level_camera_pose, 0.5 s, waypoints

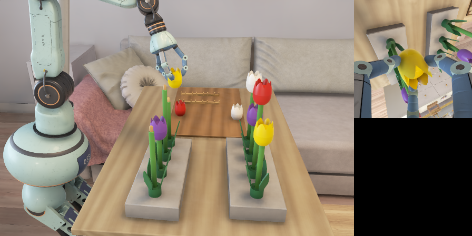R -15 380 1091, 33 90 -29, 65 -44 -62, 42, tips 0 -30 145, 26 14 145, -24 14 146. Base. Camera 665, -1 45 89, 100 1 0
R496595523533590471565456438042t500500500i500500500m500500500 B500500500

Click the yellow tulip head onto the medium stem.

R491592507530590469561457434027t500531484i461480474m538478473
